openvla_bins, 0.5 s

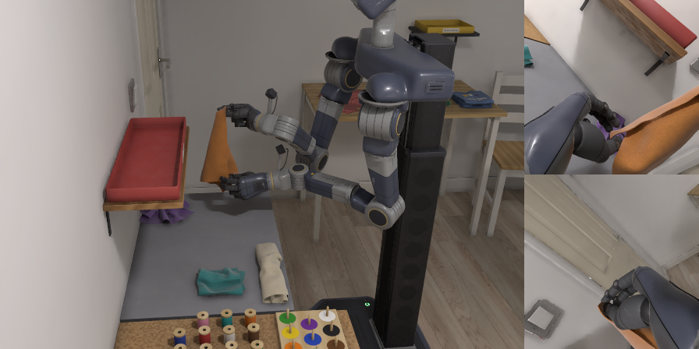R -128 -193 1733, -99 3 10, 8 -44 89, 0, tips 17 47 122, 25 54 125, 5 48 123, -10 43 56, -22 42 51. L -115 15 1781, -81 -10 58, 57 -36 74, 13, tips 15 -34 124, 23 -62 125, 6 -62 125, -10 -40 66, -22 -39 60. Base. Camera 942, 0 -90 -44

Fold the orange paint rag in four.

128 128 128 128 128 128 0 128 128 128 128 128 128 128 128 128 128 128 128 128 128 128 128 128 128 128 128 128 0 129 112 122 126 138 125 127 137 125 128 128 126 128 128 126 128 128 128
